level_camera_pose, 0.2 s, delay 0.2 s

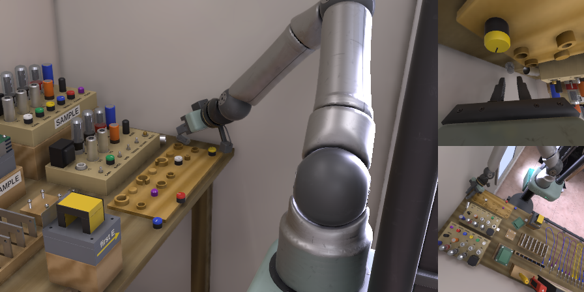R -68 614 1339, -54 57 62, -76 0 -65, 25. Camera 660, 1 44 90, 100 -3 0
R483653585446557562424500435025

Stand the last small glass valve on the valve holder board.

R483660585
